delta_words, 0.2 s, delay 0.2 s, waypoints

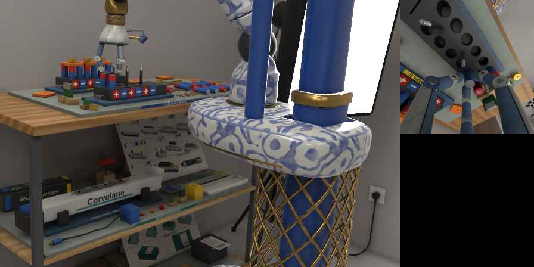R -267 226 1634, -4 100 -6, -38 -7 -92, 20, tips 0 -17 146, 16 7 146, -17 8 146. Base. Camera 1186, 1 24 97, 100 -5 0

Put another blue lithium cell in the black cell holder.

R right 10 up 49 away 5 open 11t500494501i503504501m498503500 B500500500
